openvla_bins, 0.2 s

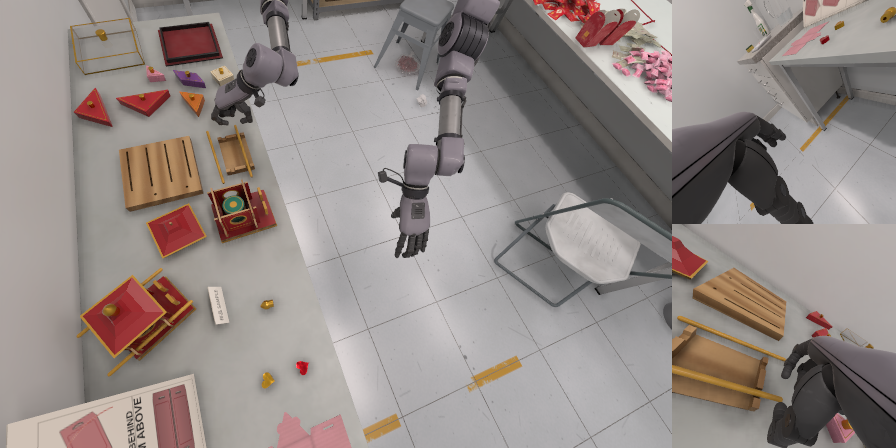R -305 -304 918, -10 42 90, -99 2 -12, 19, tips 15 22 108, 23 69 109, 5 43 74, -11 40 65, -27 38 60. L 171 28 845, -10 42 90, -9 -91 41, 96, tips 15 12 123, 26 -105 124, 5 -106 125, -16 -106 122, -40 -102 103. Base. Camera 1570, 10 -42 -90

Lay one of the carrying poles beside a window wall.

127 133 138 128 128 128 35 128 130 128 129 124 128 128 128 128 128 128 128 128 128 128 128 128 128 128 128 128 255 128 128 128 128 128 128 128 128 128 128 128 128 128 128 128 128 128 128
